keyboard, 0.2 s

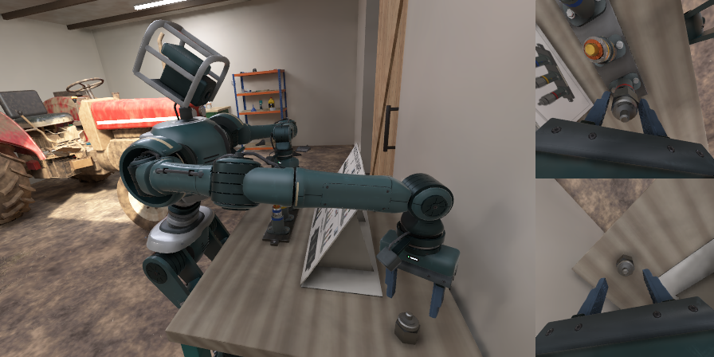R 232 401 369, 1 100 0, -72 1 69, 62. L 37 395 929, 0 100 0, -60 0 80, 50. Base. Camera 495, -3 35 93, 100 9 0

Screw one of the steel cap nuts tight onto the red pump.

L> x16
